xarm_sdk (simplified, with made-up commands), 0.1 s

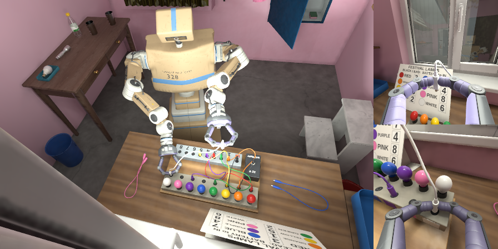R 730 -75 67, 90 8 -42, 9 -100 2, 5, tips 0 -12 129, 0 10 130. L 769 162 363, 100 2 -4, 2 -100 2, 5, tips 0 11 129, 0 -10 130. Base. Camera 1175 93 1048, -60 -7 -80, 2 99 -10
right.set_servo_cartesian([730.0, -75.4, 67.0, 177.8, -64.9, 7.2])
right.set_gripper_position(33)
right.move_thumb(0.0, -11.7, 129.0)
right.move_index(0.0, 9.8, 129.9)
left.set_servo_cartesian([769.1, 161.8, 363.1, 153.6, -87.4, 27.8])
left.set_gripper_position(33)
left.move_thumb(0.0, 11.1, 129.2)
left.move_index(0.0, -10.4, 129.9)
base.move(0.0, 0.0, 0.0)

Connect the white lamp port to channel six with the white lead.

right.set_servo_cartesian([729.1, -75.2, 56.2, 177.6, -64.5, 7.5])
right.set_gripper_position(0)
right.move_thumb(0.0, 5.5, 117.2)
right.move_index(0.0, -17.4, 108.9)
left.set_servo_cartesian([769.4, 161.9, 363.0, 153.9, -87.4, 27.5])
left.set_gripper_position(0)
left.move_thumb(0.0, 4.1, 125.2)
left.move_index(0.0, 1.7, 121.9)
